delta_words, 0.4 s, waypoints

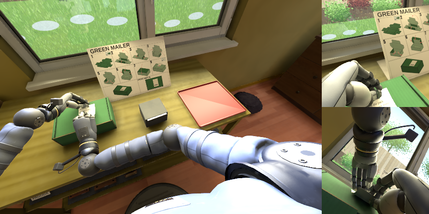R -340 483 317, -32 52 79, -20 -85 48, 0, tips 15 42 124, 24 53 125, 6 53 126, -10 43 56, -22 41 51. L -367 484 398, 45 82 35, 34 21 -92, 0, tips 15 -44 124, 22 -53 126, 4 -52 125, -12 -49 120, -28 -53 110. Base. Head -20 52. Camera 588, 0 78 62, 100 0 0

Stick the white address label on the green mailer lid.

R left 1 up 3 away 5 tipnear 7 tipright 3 open 7t500494500i500506500m500506500r500499501l501500500 L right 1 down 10 near 2 tipnear 1 tipright 1t500497499i499503499m500500500r499498502l500500500 B500500500
